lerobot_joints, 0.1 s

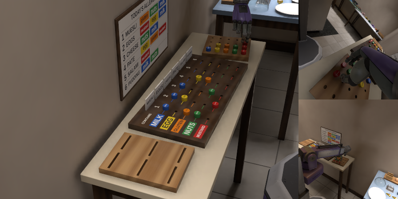R joints 16 79 48 30 -101 -126, 496 -42 65, 0 1 -100, -34 94 1, 39, tips 15 20 122, 24 74 123, 6 74 123, -8 32 78, -18 32 70. Torso joints 687. Base. Camera 278 1533 742, 32 -78 -54, -93 -37 -2
{"j1.pos": 16.1, "j2.pos": 78.8, "j3.pos": 47.8, "j4.pos": 30.2, "j5.pos": -101.3, "j6.pos": -126.3, "grip.pos": 42, "thumb_x.pos": 15.4, "thumb_y.pos": 20.5, "thumb_z.pos": 122.4, "index_x.pos": 23.7, "index_y.pos": 74.4, "index_z.pos": 123.2, "middle_x.pos": 6.2, "middle_y.pos": 74.0, "middle_z.pos": 123.0, "ring_x.pos": -8.3, "ring_y.pos": 31.7, "ring_z.pos": 78.1, "little_x.pos": -18.3, "little_y.pos": 32.4, "little_z.pos": 70.0, "t1.pos": 687.4, "forward.pos": 0.0, "left.pos": 0.0, "turn_left.pos": 0.0}

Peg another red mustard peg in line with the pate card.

{"j1.pos": 17.9, "j2.pos": 78.1, "j3.pos": 54.2, "j4.pos": 28.3, "j5.pos": -102.2, "j6.pos": -129.4, "grip.pos": 42, "thumb_x.pos": 15.4, "thumb_y.pos": 20.3, "thumb_z.pos": 122.4, "index_x.pos": 23.6, "index_y.pos": 74.6, "index_z.pos": 123.1, "middle_x.pos": 6.1, "middle_y.pos": 73.5, "middle_z.pos": 123.0, "ring_x.pos": -8.2, "ring_y.pos": 31.1, "ring_z.pos": 77.4, "little_x.pos": -18.1, "little_y.pos": 32.5, "little_z.pos": 70.4, "t1.pos": 687.4, "forward.pos": 0.0, "left.pos": 0.0, "turn_left.pos": 0.0}
